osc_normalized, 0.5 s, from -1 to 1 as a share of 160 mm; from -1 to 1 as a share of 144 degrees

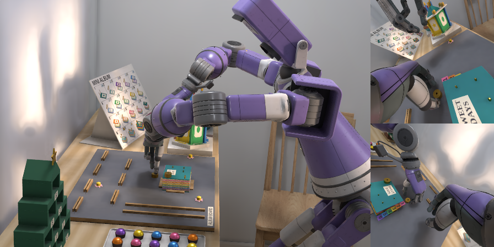R 480 -103 173, 0 1 -100, 90 43 0, 13, tips 15 33 124, 23 61 125, 6 61 125, -10 41 66. L 528 12 49, 0 0 -100, -20 98 0, 32, tips 15 -23 124, 24 -71 125, 6 -70 125, -10 -40 66. Base. Camera 365 1854 763, 4 -96 -28, -100 -5 6

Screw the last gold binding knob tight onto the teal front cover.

[0.000, 0.000, 0.000, 0.000, 0.000, 0.000, 0.71, 0.000, 0.000, 0.000, 0.000, 0.000, 0.000, 0.000, 0.000, 0.000, 0.000, 0.000, 0.000, -0.001, 0.001, -0.109, 0.000, 0.000, 0.002, 0.32, 0.000, 0.000, 0.000, 0.000, 0.000, 0.000, 0.000, 0.000, 0.000, 0.000, 0.000, 0.000, 0.000, 0.000, 0.000]
